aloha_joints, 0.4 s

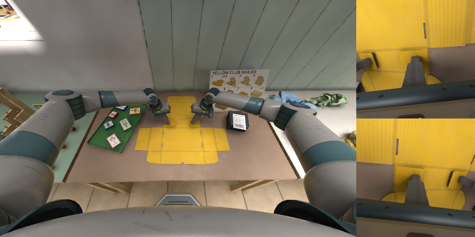R joints 63 31 -86 85 79 -63 51, 628 -101 843, 0 31 -95, -1 95 31, 0. L joints 71 27 -99 84 84 -55 56, 627 70 840, 0 -31 -95, 0 95 -31, 0. Torso joints 830. Base. Head 0 53. Camera 129 0 1547, 60 0 -80, 0 -100 0
[1.232, 0.479, -1.733, 1.462, 1.471, -0.958, 0.977, 0.00, 1.101, 0.541, -1.507, 1.479, 1.373, -1.102, 0.897, 0.00, 0.830, 0.000, 0.000, 0.000, 0.002, 0.921]

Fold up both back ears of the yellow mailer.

[1.333, 0.534, -1.740, 1.567, 1.499, -1.050, 1.031, 0.00, 1.179, 0.594, -1.493, 1.579, 1.396, -1.208, 0.952, 0.00, 0.830, 0.000, 0.000, 0.000, 0.003, 0.921]
